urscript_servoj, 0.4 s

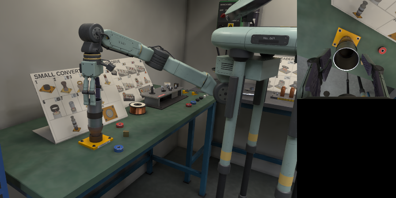R joints -40 114 -87 52 -72 107 -120, 457 580 187, 0 0 -100, 57 -82 0, 68. Torso joints 613. Base. Camera -323 1043 449, 69 -67 -28, -69 -72 3
servoj([-0.6941, 1.9919, -1.5239, 0.9145, -1.2554, 1.8601, -2.0870])
rq_move(111)
set_torso([0.613])
set_base([0.000, 0.000, 0.0000])

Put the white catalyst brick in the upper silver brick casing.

servoj([-0.7226, 2.0153, -1.5229, 0.8531, -1.2547, 1.8938, -2.1136])
